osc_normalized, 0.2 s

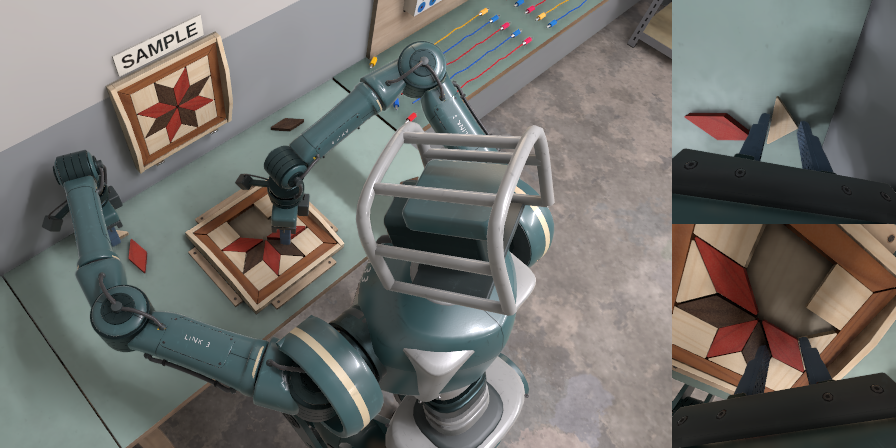R 374 19 27, -1 1 -100, 71 -70 -1, 39. L 608 298 18, 0 0 -100, 100 -8 0, 36. Base. Camera -122 422 1051, 36 -40 -84, -67 -74 6

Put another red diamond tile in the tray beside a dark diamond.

[0.000, 0.000, 0.000, 0.000, 0.000, 0.000, 0.12, 0.000, 0.000, 0.000, 0.000, 0.000, 0.000, 0.52, 0.000, 0.000, 0.000]
